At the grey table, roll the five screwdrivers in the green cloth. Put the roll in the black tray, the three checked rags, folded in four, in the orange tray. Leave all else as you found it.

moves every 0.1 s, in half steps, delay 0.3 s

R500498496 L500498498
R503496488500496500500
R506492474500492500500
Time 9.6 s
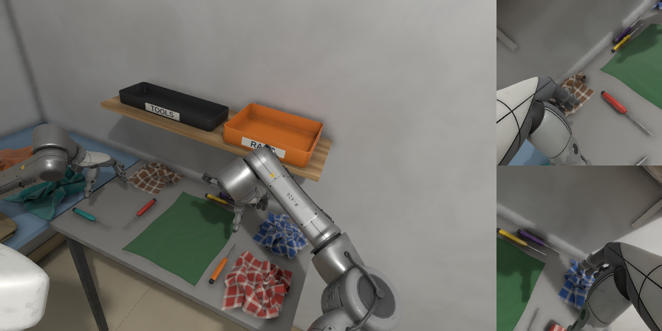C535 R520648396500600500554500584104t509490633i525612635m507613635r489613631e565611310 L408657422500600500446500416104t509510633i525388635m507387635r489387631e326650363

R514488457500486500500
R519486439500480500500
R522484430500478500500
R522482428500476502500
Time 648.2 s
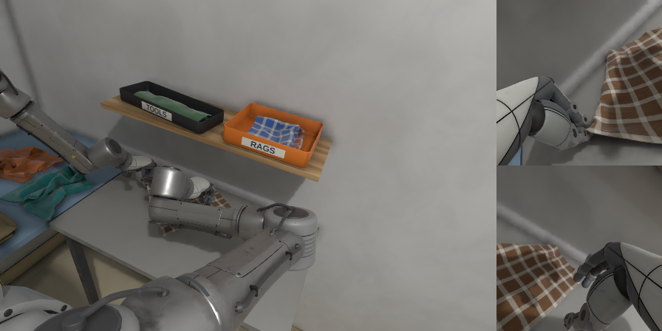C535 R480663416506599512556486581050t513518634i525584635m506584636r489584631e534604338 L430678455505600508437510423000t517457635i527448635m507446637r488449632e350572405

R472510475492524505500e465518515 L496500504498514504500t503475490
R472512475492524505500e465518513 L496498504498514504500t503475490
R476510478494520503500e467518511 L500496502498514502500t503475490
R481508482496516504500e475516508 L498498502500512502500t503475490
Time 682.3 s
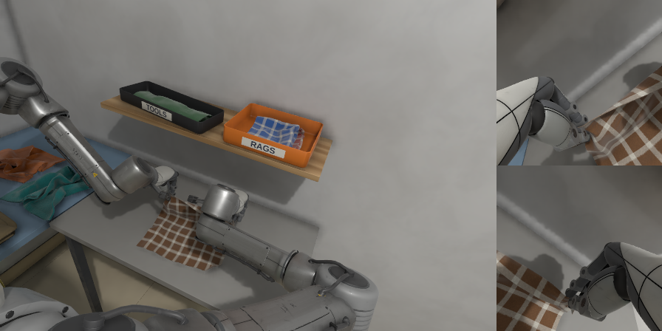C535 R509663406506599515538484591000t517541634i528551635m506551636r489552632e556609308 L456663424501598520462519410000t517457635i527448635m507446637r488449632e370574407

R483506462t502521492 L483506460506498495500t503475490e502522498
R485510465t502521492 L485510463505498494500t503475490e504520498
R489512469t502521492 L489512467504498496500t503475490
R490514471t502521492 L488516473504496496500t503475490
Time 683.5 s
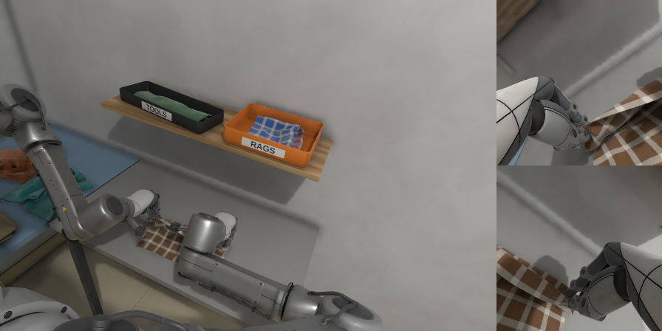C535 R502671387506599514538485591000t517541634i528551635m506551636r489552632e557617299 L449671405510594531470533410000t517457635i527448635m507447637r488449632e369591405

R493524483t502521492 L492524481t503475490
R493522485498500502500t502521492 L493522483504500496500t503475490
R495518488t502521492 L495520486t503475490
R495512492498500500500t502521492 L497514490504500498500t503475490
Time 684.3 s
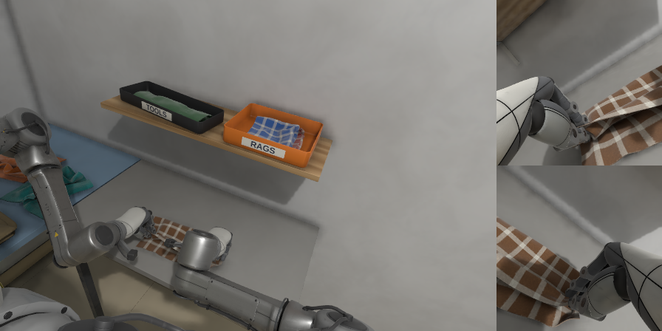C535 R500680382505599511538488592000t517541634i528551635m507551636r489552632e556622296 L447680399515591538475541412000t517457635i527448635m507447636r488449632e370603402

Rt502521492 Lt503475490
R498500498t502521492 L498500496t503475490
R497502494498500502500t502521492 L499498494t503475490
R495504492496500502500t502521492 L495500492t503475490e506498501
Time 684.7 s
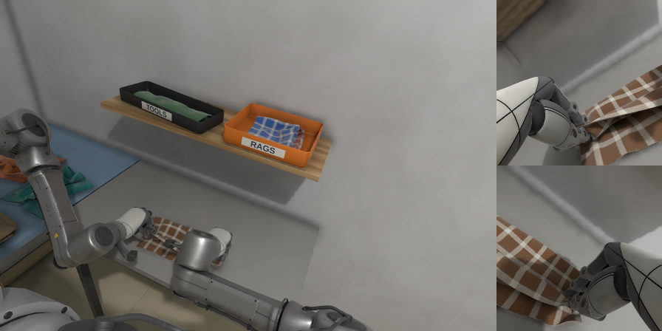C535 R500680382505599511538488592000t517541634i528551635m507551636r489552632e556622296 L447680399515591538474540412000t517457635i527448635m507447636r488449632e370603402

R495506490494500501500t502521492 L493500489t503475490
R495508488494500501500t502521492 L493500487t503475490
R495508488494500503500t502521492 L493502485t503475490
R495508490494500503500t502521492 L493502485t503475490
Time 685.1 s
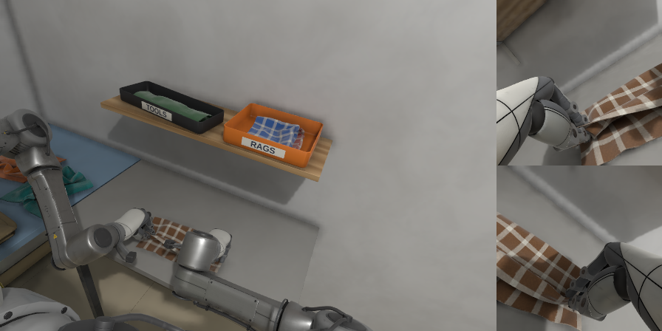C535 R500681381504600509538490592000t517541634i528551635m507551636r489552632e556622296 L446680397516591538474541412000t517457635i527448635m507447636r488449632e371603402

R495506492496500502500t502521492e499496506 L493502487t503475490
R497504492496500500500t502521492 L493502489t503475490
R497502494t502520492 L495502492t503475490
R496502496498500502500t502520492 L497500494t503475490
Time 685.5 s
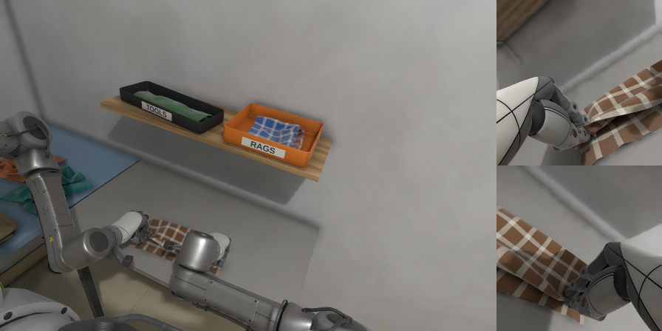C535 R499683378502600505538495592000t517541634i528551635m507551636r489552632e556622296 L445681395516591538474541412000t517457635i527448635m507447636r488449632e370605401

Rt502521492 Lt503475490
Rt502521492 Lt503475490
Rt502521492 Lt503475490
Rt502520492m499493496 Lt503475490
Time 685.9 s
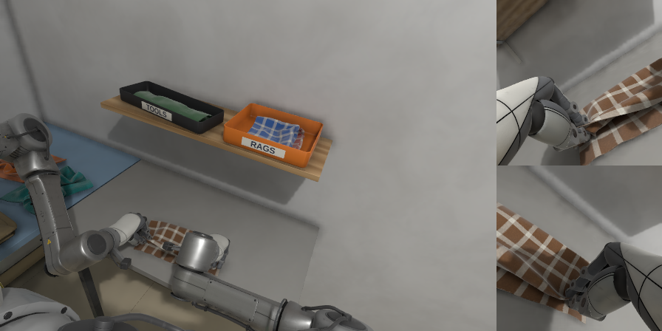C535 R498684378501600503538497592000t517541634i528551635m507551636r489552632e556622296 L444681394516591538474540412000t517457635i527448635m507447636r488449632e370606401

Rt501514494i496494497m499499497r500504500 Lt502483493i496506497m499503497r500495500
R498500496t499498498i498509501m500514500r500516501 L498498498t499501498i498492501m499488500r500488500
R499500494t497484500i499522501m500522500r500528502 Lt497517499i500478501m499480500r500478500
R497498492t497480501i499524500m500519500r500520500 L498498496t497522500i500478501m500477500r500476501
R497498492i499519500m500515500r500509498 L498498496t497519500i499481499m500485499r500484500
R497498492t499493500r500503498 L498498496t499508500i498491499
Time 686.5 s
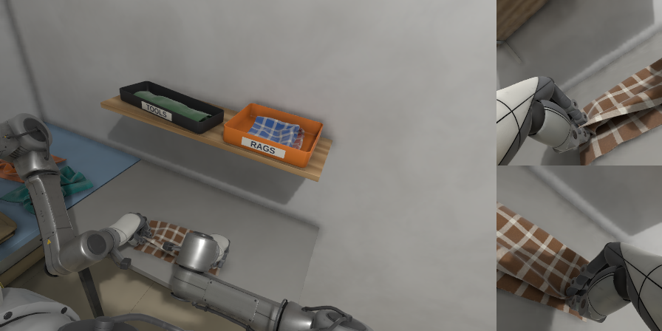C535 R498684377501600503538497592007t517538633i526560636m507564635r489567633e556622296 L444681394515591538474540412006t517460634i526439636m507436636r488437632e370606401

R497498494 L498498496i499497499
R497498494i499500500 L498498496
R497498494 L496498496t500499500
R497498492 L496498496
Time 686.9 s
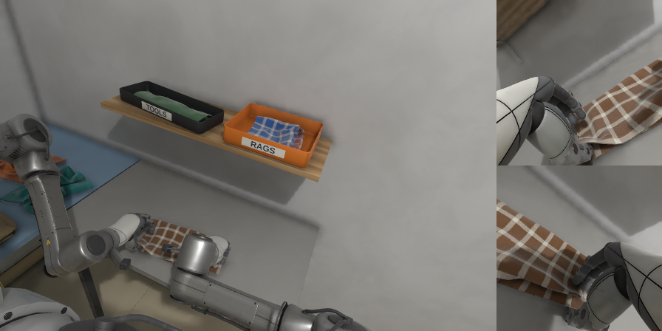C535 R498684376501600503538497592040t514523634i525579636m506578635r489578631e556622295 L444681393515591538475541412041t514478634i525421635m507421635r488421632e370606401

R495500492
R495500494 L498498496
R497498494 L498496496
R497496494 L498496496
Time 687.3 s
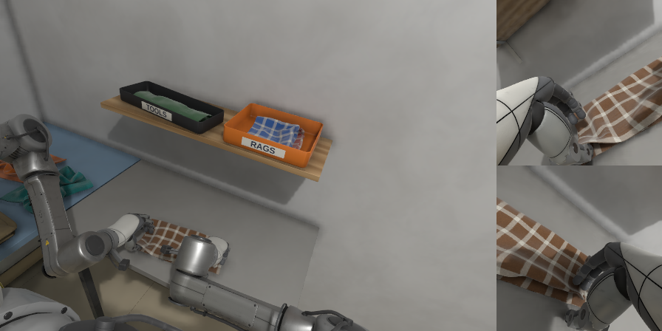C535 R497684375501600503538497592040t514522634i525579636m506579635r489579631e556623294 L444681393516591538474540412040t514477634i525421635m507421635r488421632e370606401

L498494498
R498496496 L498494498
R498496498
hold
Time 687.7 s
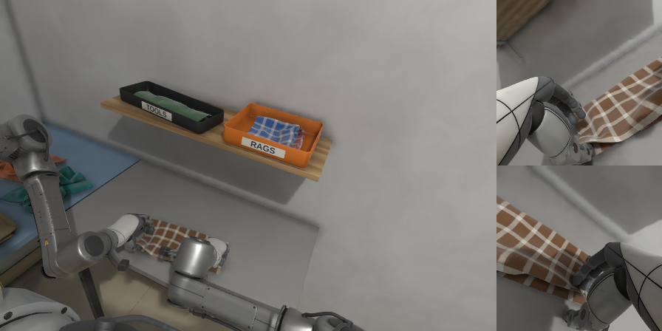C535 R497684374501600503538497592040t514522634i525579636m506579635r489579631e556623294 L444680392516591538474540412040t514477634i525421635m507421635r488421632e370606401

hold
hold
R500494498 L496498496
R500488498 L495498492
R500482500 L493498487
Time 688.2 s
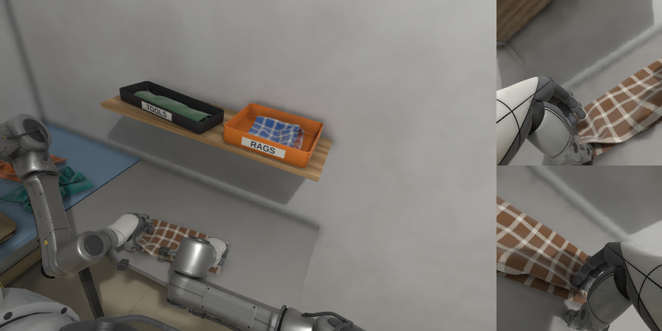C535 R497684374501600503538497592040t514522634i525579636m506579635r489579631e556623294 L444680392516591538474540412040t514477634i525421635m507421635r488421632e370606401

R498480500 L491496487e490508497
R500476500500498500500 L489492487498500502500e480510496
R500476502500494500500 L487488491496502502500e474504498
R502476504500492500500 L486480495494502503500
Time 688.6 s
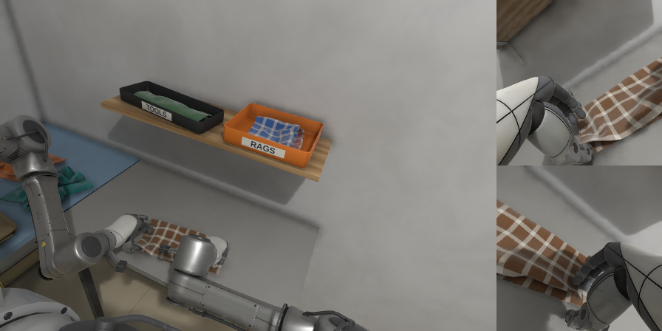C535 R497681374501600503538497592040t514522634i525579636m506579635r489579631e557622294 L443680390516591538474541412040t514477634i525421635m507421635r488421632e369607401

R504478502498490500500 L484472499492502503500
R504476502498488500500e514468505 L477466506492504505500
R504476502498488500500 L469464515489506507500
R504476504500488500500 L460460523487510509500
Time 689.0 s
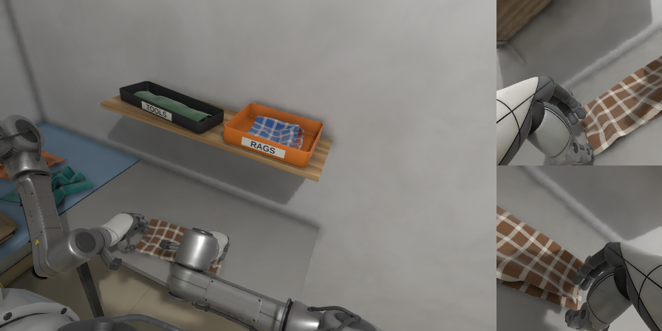C535 R498676375501600503533497594040t514522634i525579636m506579635r489579631e559618294 L440676389514593533473536411040t514477634i525421635m507421635r488421632e364606401

R504476504500488500500 L453456530485510509500e427408510
R504476502498488500500 L449456534483512509500e420400501
R502476502498488502500 L449456536483512509500e416398493
R504476502498488502500 L449456536483512509500e421404485
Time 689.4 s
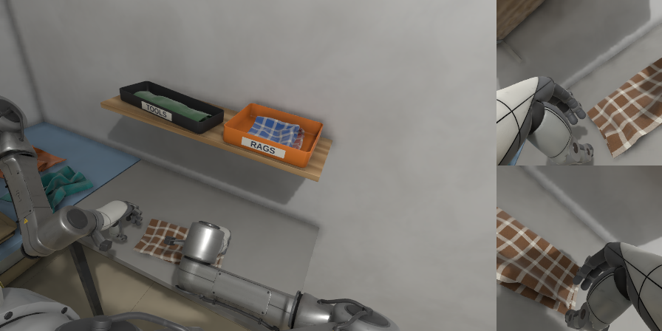C535 R499672376501600502525498597040t514522634i525579636m506579635r489579631e561612295 L432669394510596525465527410040t514477634i525421635m507421635r488421632e352592403

R504478502498488500500 L453456534485510509500
R504480502500490500500 L461462529487510507500
R504486502500492500500 L470474519492508505500
R502492500 L483486511496504504500
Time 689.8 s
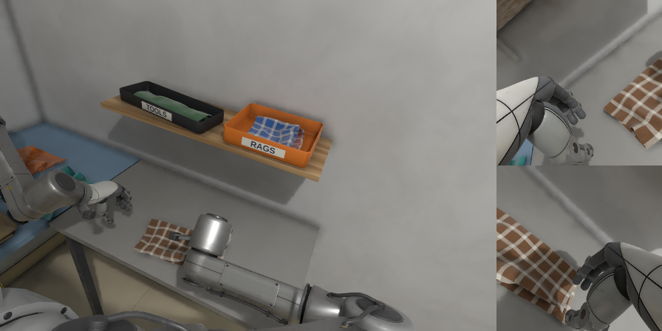C535 R499667376500600500516500599040t514522634i525579636m506579635r489579631e564606294 L422660401505599513457514411040t514477634i525421635m507421635r488421632e336572401

hold
hold
L500498498
R498498498t500498500i500502500m500502500r500502500
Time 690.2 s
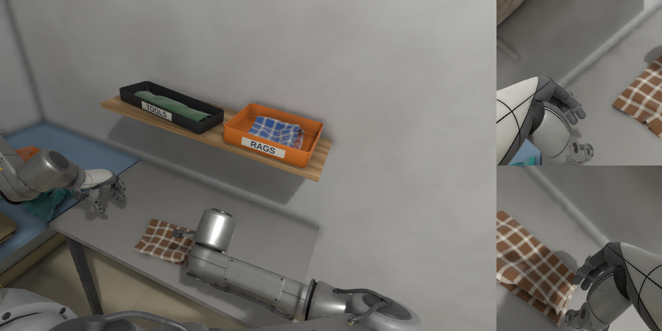C535 R500666377500600500513500599040t514522634i525579636m506579635r489579631e565604294 L418657403503600508453509412040t514477634i525421635m507421635r488421632e330566398

R494498501500494500500t499495500i500506500m500506500r500506500
R492498505500486500500t499492500i500509500m500509500r500509500
R485500509500476500500t498490500i500510500m500510500r500510500
R481500510500468500500t499493500
R479500512500466500500
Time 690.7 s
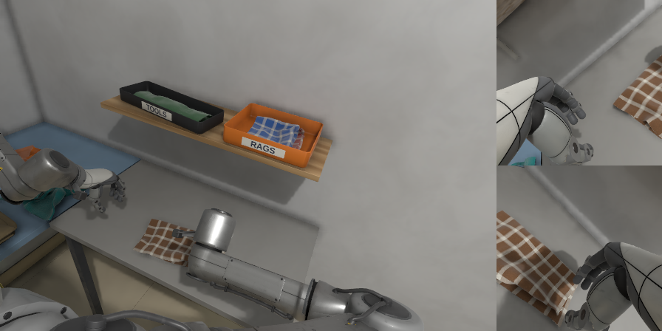C535 R499666377500600500510500599047t513519634i525582636m507582635r489583631e565604295 L418657403503600508453509412040t514477634i525421635m507421635r488421632e330566398

R479500512500466500500e503474516
R479500512500466502500
R479500512500464502500
R479500514502464502500
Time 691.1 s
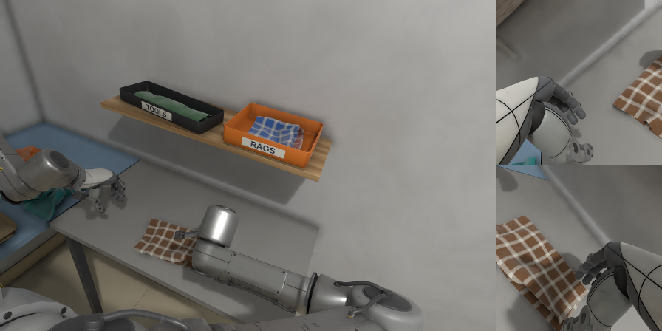C535 R495666380501600500488500599063t512511634i525591636m507591635r489591631e565600297 L418657404503600508453509412040t514477634i525421635m507421635r488421632e330566398

R479500514502466500500
R479500512500466500500
R479498512500466500500
R481502512500466502500
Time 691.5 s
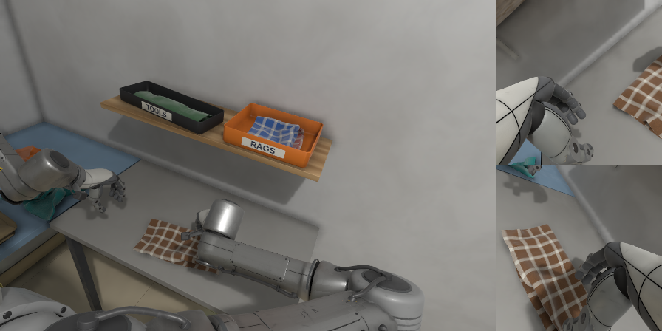C535 R491666383500600500463500593063t512511634i525591636m507591635r489591631e564595302 L418657404503600508453509412040t514477634i525421635m507421635r488421632e330566398

R481506512500466502500
R481510512500468502500
R481512512502468502500
R481514512502468500500e476460550
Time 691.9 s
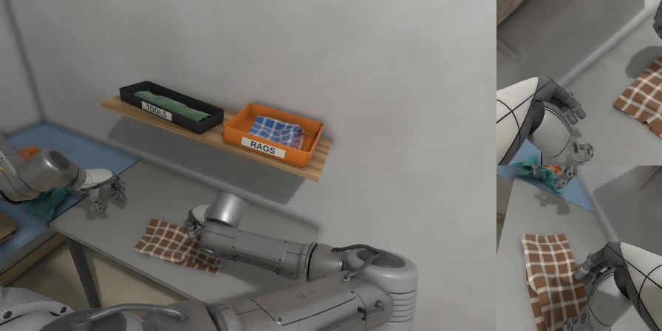C535 R487667386500600500442500581063t512511634i525591636m507591635r489591631e563589308 L418657404503600508453509412040t514477634i525421635m507421635r488421632e330566398

R481514512502468500500
R481514512500468502500
R481514512500468502500
R483512515502468502500
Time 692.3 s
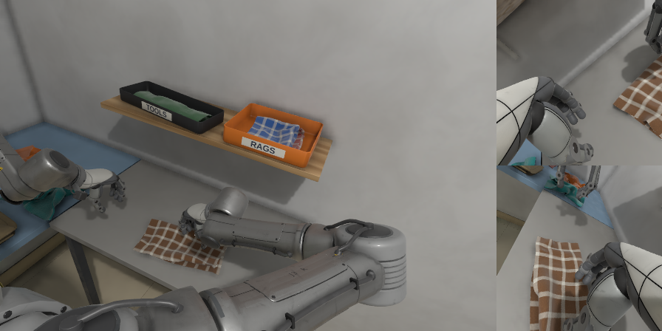C535 R483670389499600501424499565063t512511634i525591636m507591635r489591631e558582318 L418657403503600508453509412040t514477634i525421635m507421635r488421632e330565398

R485514515502468500500
R483514515502470500500
R477514508500470500500
R484514505500474500500
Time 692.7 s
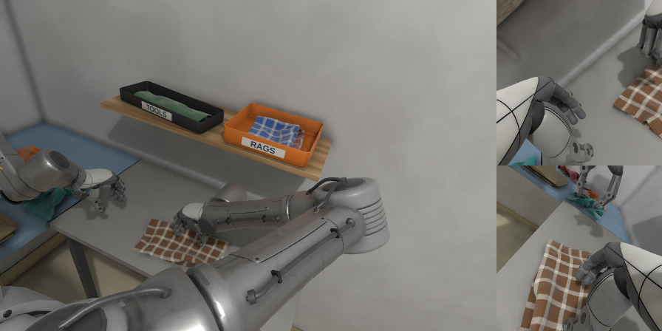C535 R479674393497600501411497546063t512511634i525591636m507591635r489591631e548569331 L418657404503600508453509412040t514477634i525421635m507421635r488421632e330566398

R490514503500480500500
R492518501500488502500
R494520499
R496520500500500500500
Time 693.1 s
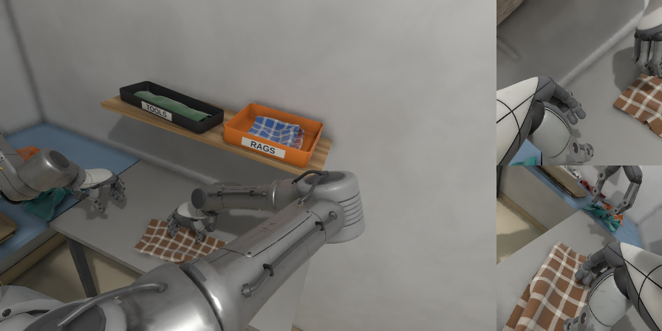C535 R476677395497600501404497527063t512511634i525591636m507591635r489591631e546579333 L418657404503600508453509412040t514477634i525421635m507421635r488421632e330565398

R498518498e489512509
R498516498
R498514498
R500514498
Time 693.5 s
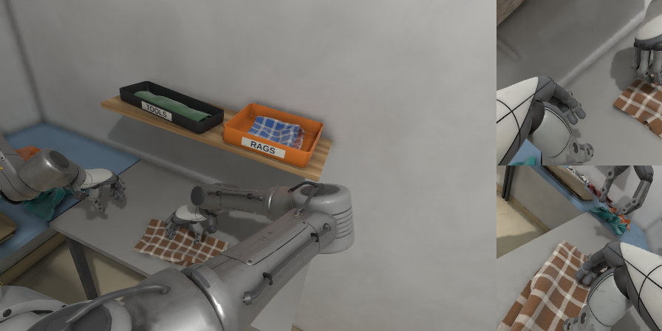C535 R475681396496600501403496525063t512511634i525591636m507591635r489591631e545584333 L418657404503600508453509412040t514477634i525421635m507421635r488421632e330566398

R500510498
R500506498
R500508496
hold
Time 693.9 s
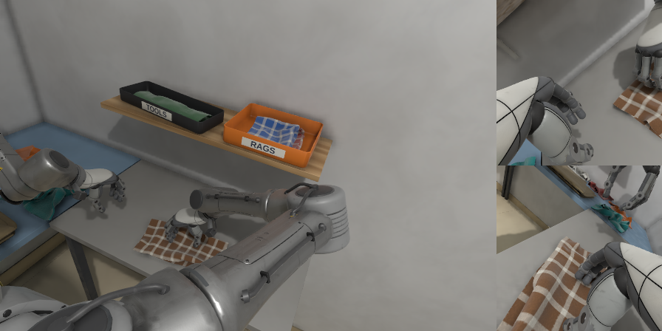C535 R474684396496600501403496525063t512511634i525591636m507591635r489591631e544585334 L418657404503600508453509412040t514477634i525421635m507421635r488421632e330566398

hold
hold
hold
hold
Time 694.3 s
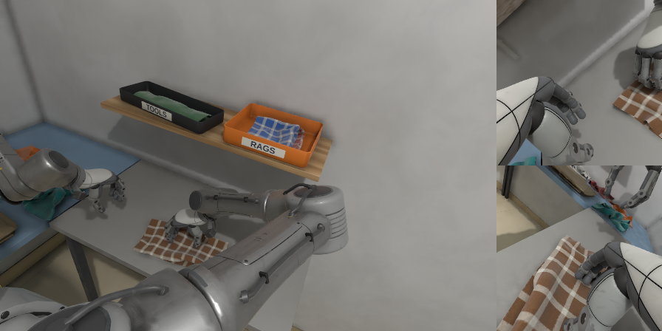C535 R474685396497600501403497525064t512511634i525591636m507591635r489591631e544585334 L418657403503600508453509412040t514477634i525421635m507421635r488421632e330566398

Rt501504501i500498500m500497500r500497500
R502506496t501507501i500494500m500494500r500494500
R506506495t502511500i500491500m500491500r500491500
R506506495t502511500i500490500m500489500r500490500
R506506495t502511500i500495500m500495500r500495500
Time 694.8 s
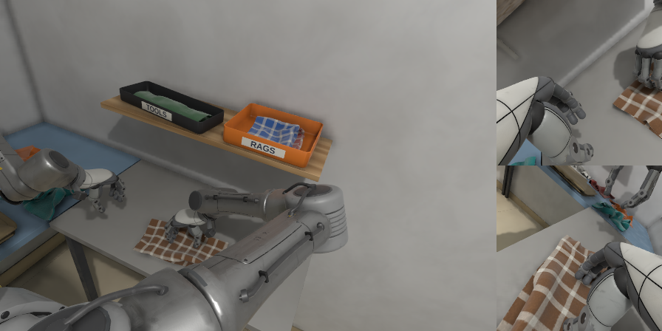C535 R475685396498600501403497525060t512512634i525588636m507588635r489588631e544585334 L418657403503600508453509412040t514477634i525421635m507421635r488421632e330566398

R505506494i500495500m500495500r500495500
R505508492t501504500i500496500m500497500r500496500
R505508492t501504500r500497500
R507508493t500506499i500496499r500497500
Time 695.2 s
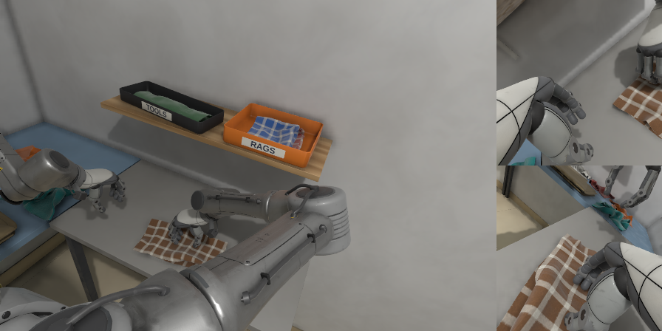C535 R476684396497600501403497525042t514521634i525579636m506579635r489579631e545585333 L418657403503600508453509412040t514477634i525421635m507421635r488421632e330566398

R507508493t502521495i499488497m500494498r500495500
R505506492t503532490i499482495m500490497r500494500
R503506494t502524493i499487497m500492498r500495500
R502502496t499506499i500496500m500496500r500495500
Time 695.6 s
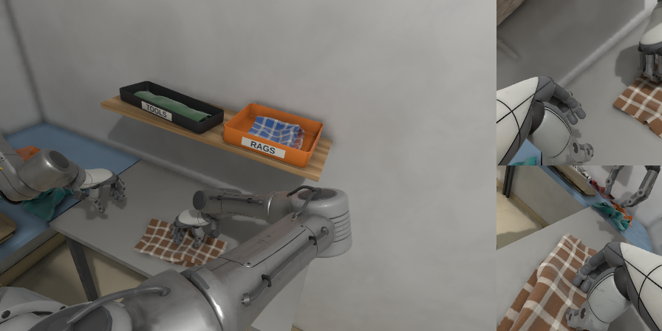C535 R477685395497600501403497525029t515528633i524572634m506575635r489574631e546586332 L418657404503600508453509412040t514477634i525421635m507421635r488421632e330566398

Rt498496503i500499501m500498501r500495500
Rt498495503i500500501r500495500
Rt498495502m500498501r500496500
R502502496t498495502r500496500
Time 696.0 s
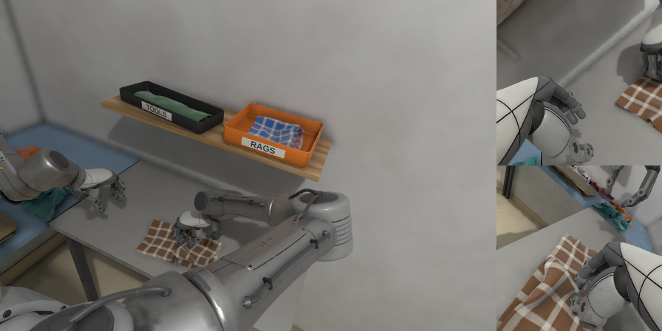C535 R478685395496600501403496525006t518543630i524563633m506568634r489567631e546587332 L418657403503600508453509412040t514477634i525421635m507421635r488421632e330566398

Rt498494502i501502501
hold
Rt499494502r500499500
Ri500502501m500500501
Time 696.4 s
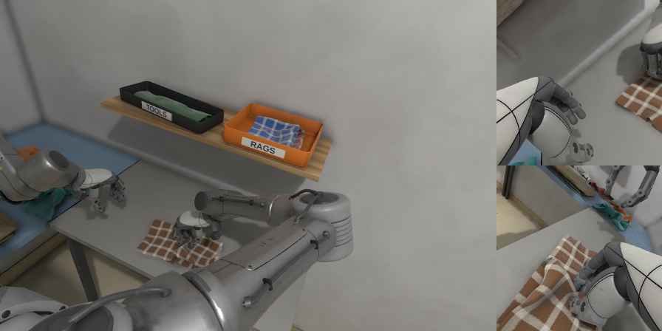C535 R478685395496600501403496525009t517540632i524563634m506566634r489562631e546587332 L418657403503600508453509412040t514477634i525421635m507421635r488421632e330566398

R502502496t498492502i500505501m500503501r500504500
Rt498487502i500510501m500508501r500511500
Rt497485502i500513501m500512501
Rt498485501i500511500m500511500r500512500
Rt498486501m500508500r500508500
Rt498488501i500502500m500503500
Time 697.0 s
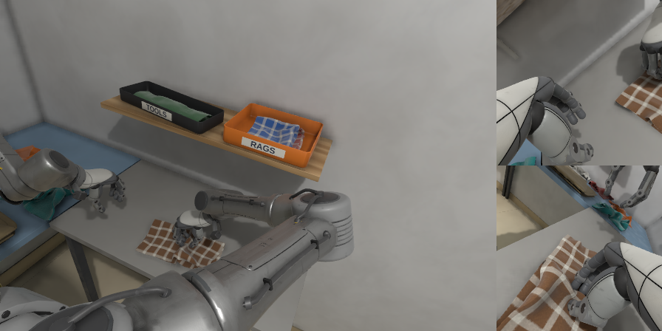C535 R478685395496600501403496525024t516533633i525573635m507573636r489571631e546586332 L418657403503600508453509412040t514477634i525421635m507421635r488421632e330566398

Rt498489501m500499500
Rt498490501r500501500
R503504494m500499500
R505504494
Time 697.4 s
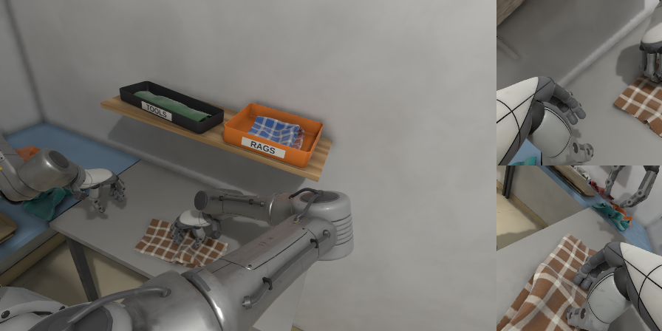C535 R478685395497600501403497525039t514524634i525579635m507580635r489579631e546586332 L418657403503600508453509412040t514477634i525421635m507421635r488421632e330566398

hold
R506504495t500502500i500498500m500499500r500497500
Rt500508499i500496499m500498499r500494500
R506504495t501513498i500493499m500496499
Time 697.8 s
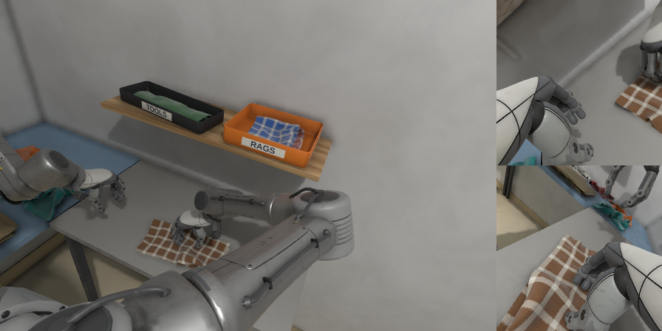C535 R478684395497600501403497525042t514520634i525579635m506579635r489579631e546586332 L418657404503600508453509412040t514477634i525421635m507421635r488421632e330566398

Rt501510498i500495499r500496500
R503502494t500505500i500498500
R502500496t499500500m500498500r500497500
Rt499497501
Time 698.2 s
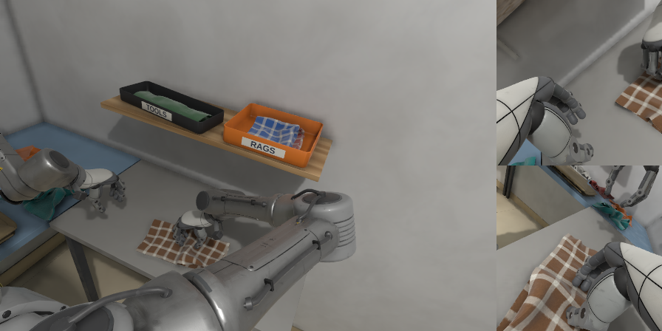C535 R479685395497600501403497525027t515531632i525572634m506575634r489573631e547586331 L418657404503600508453509412040t514477634i525421635m507421635r488421632e330566398

Rr500497500
Rt499496501
hold
Rm500500501
Rt499496502i500501501
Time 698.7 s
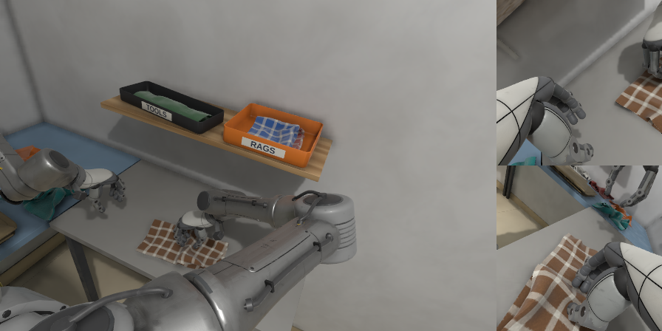C535 R480685395496600501403496525026t515531633i525573635m506573635r489569631e547587330 L418657404503600508453509412040t514477634i525421635m507421635r488421632e330566398

Rt499496501
hold
R500498496t499493501i500503500m500503500r500504500
R500494496t498489501i500509500m500509500r500512500
R500488496t498486501i500512500m500512500r500513500
R500482498t498489500m500510500r500513500
R498480502t499494500i500505500r500508500
R497482508
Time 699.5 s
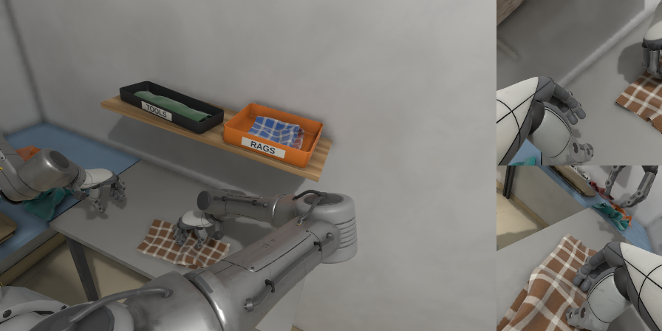C535 R480684394496600501403496525045t514520634i525582636m506582635r489579631e548586330 L418657404503600508453509412040t514477634i525421635m507421635r488421632e330566398

R497486514e491496509
R496488518
R494490520t500501500
R494490520
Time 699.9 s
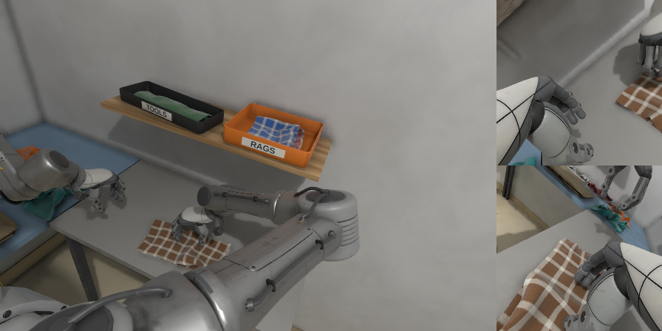C535 R479680396496600501403496525056t513514634i525587636m507587635r489587631e547584331 L418657403503600508453509412040t514477634i525421635m507421635r488421632e330566398

R497492516
R497494512
hold
R500498500
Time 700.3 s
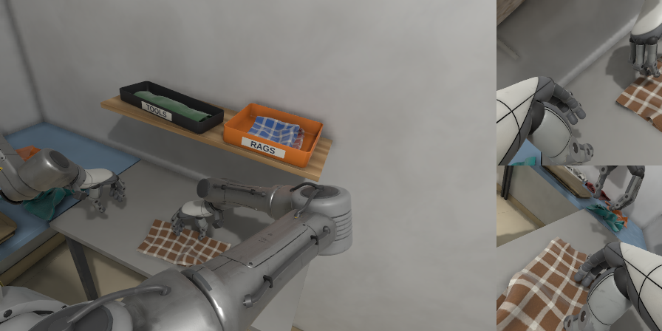C535 R478679401496600501403496525055t513515634i525587636m507587635r489587631e545584333 L418657404503600508453509412040t514477634i525421635m507421635r488421632e330566398

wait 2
R500498496
hold
R500500498
R500502500
R500506502
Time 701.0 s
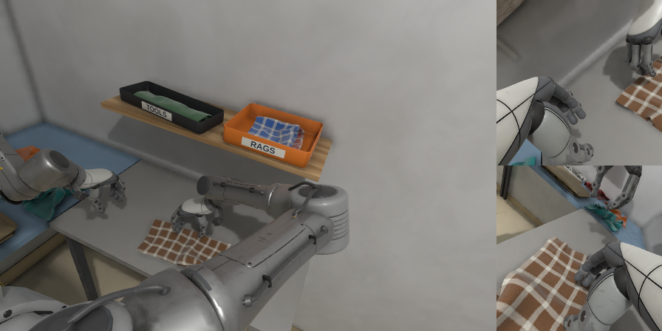C535 R478679402496600501403496525055t513515634i525587636m507587635r489587631e545585334 L418657404503600508453509412040t514477634i525421635m507421635r488421632e330566398

R500510502500502498500
R502512502
R502512504500502498500
R502512504
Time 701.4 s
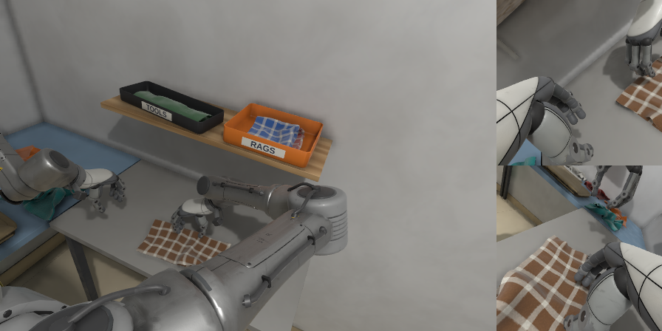C535 R478680402497600501403497525055t513515634i525587636m507587635r489587631e544586334 L418657404503600508453509412040t514477634i525421635m507421635r488421632e330566398

R500512502
R500510500
R500508498
R500508498
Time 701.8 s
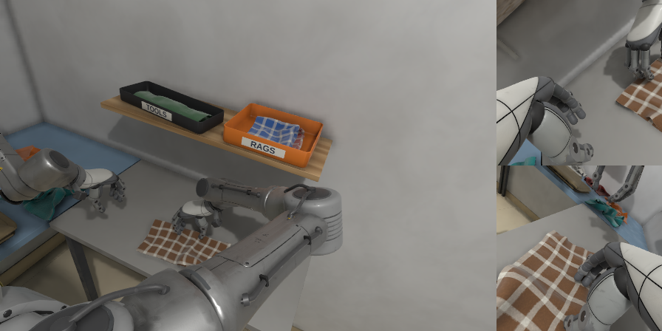C535 R478683403497600500404497526055t513515634i525587636m507587635r489587631e543588335 L418657404503600508453509412040t514477634i525421635m507421635r488421632e330566398

R500506498
hold
hold
R500504496500500500500t500502500i500498500m500498500r500498500
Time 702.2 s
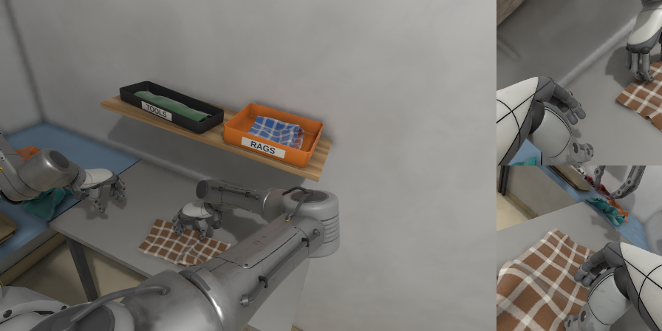C535 R478684404498600501404498526056t513515634i525587636m507587635r489587631e542589335 L418657403503600508453509412040t514477634i525421635m507421635r488421632e330566398

Rt501505500i500495500m500495500r500495500
Ri500495500m500495500r500495500
Ri500495500m500495500r500495500
Rt501505500i500494500m500495500r500495500
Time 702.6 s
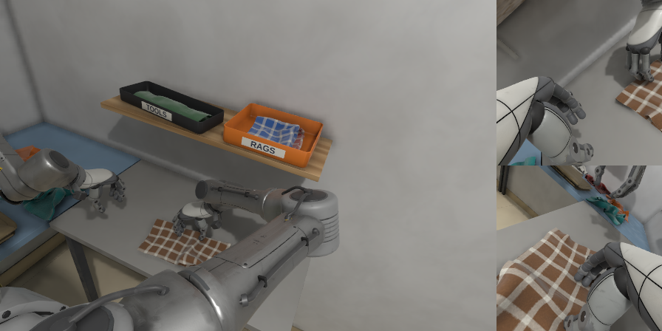C535 R478685404499600501404498526053t513515634i525585636m506585635r489585631e542589335 L418657403503600508453509412040t514477634i525421635m507421635r488421632e330566398

Ri500494500m500495500r500495500
Rt501505500i500494500m500495500r500495500
Rt501505500i500494500m500495500r500495500
Rt501505500i500494500m500495500r500495500
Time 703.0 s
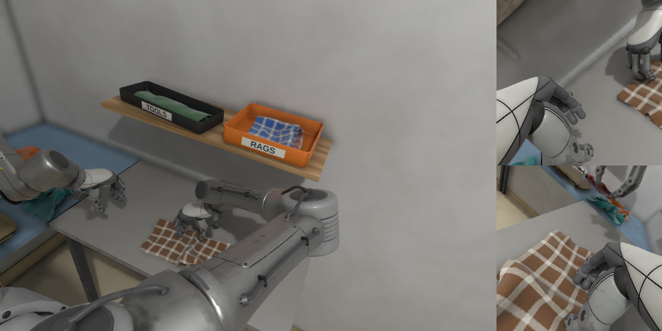C535 R479685404499600501404498526044t513518634i525578636m506578635r489578631e542589335 L418657403503600508453509412040t514477634i525421635m507421635r488421632e330566398

Rt501506500i500494500m500495500r500495500
Rt501506500i500494500m500495500r500495500
Rt501506500i500493500m500495500r500495500
Rt501506500i500493500m500495500r500495500
